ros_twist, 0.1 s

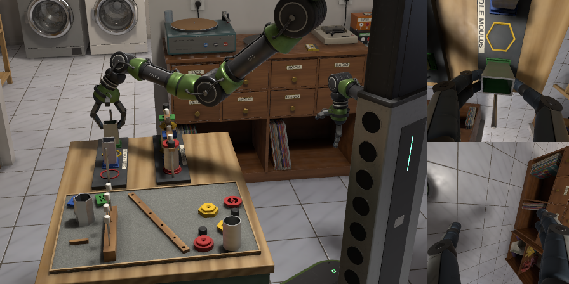R 384 -303 759, 50 -13 -86, 83 -22 51, 126, tips 0 -75 146, 12 74 147, -12 74 147. L 678 533 922, 0 -2 -100, 52 85 -2, 45, tips 0 31 145, 12 -31 146, -12 -31 146. Base. Camera -963 1337 1717, 71 -55 -44, -62 -79 -1

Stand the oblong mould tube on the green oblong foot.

right_twist: {linear: {x: 0.000, y: 0.000, z: 0.000}, angular: {x: 0.00, y: 0.00, z: 0.00}}
right_gripper: {position: 0.126}
right_thumb: {thumb_x: 0.000, thumb_y: 0.000, thumb_z: 0.000}
right_index: {index_x: 0.000, index_y: 0.000, index_z: 0.000}
right_middle: {middle_x: 0.000, middle_y: 0.000, middle_z: 0.000}
left_twist: {linear: {x: 0.005, y: -0.007, z: -0.011}, angular: {x: 0.00, y: 0.00, z: 0.00}}
left_gripper: {position: 0.031}
left_thumb: {thumb_x: 0.000, thumb_y: 0.131, thumb_z: 0.038}
left_index: {index_x: 0.000, index_y: -0.119, index_z: 0.029}
left_middle: {middle_x: 0.000, middle_y: -0.119, middle_z: 0.029}
cmd_vel: {linear: {x: 0.000, y: 0.000}, angular: {z: 0.00}}
